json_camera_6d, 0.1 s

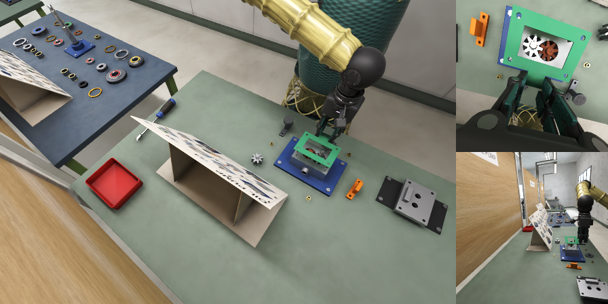R 310 -64 670, 8 52 85, -79 -49 37, 28. Base. Camera 674, -8 -52 -85
{"arm": {"position": [0.310, -0.064, 0.670], "rotation": [-0.603, 0.705, -0.372, -0.794, -0.486, 0.365], "gripper": 0.028}, "base": [0.000, 0.000, 0.000]}

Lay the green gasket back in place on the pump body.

{"arm": {"position": [0.311, -0.058, 0.677], "rotation": [-0.603, 0.705, -0.374, -0.794, -0.485, 0.366], "gripper": 0.000}, "base": [0.000, 0.000, 0.000]}
